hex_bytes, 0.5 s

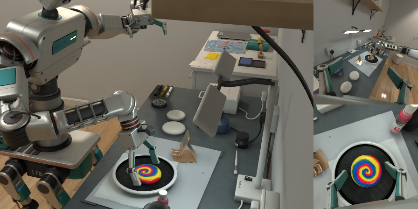R -30 778 1032, 30 94 -15, -45 0 -89, 125. L -34 439 1592, 20 29 -93, -98 4 -20, 144. Camera 816, 0 44 90, 100 -1 0

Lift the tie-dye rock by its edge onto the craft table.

8167F4788800800800606800800800800800800000
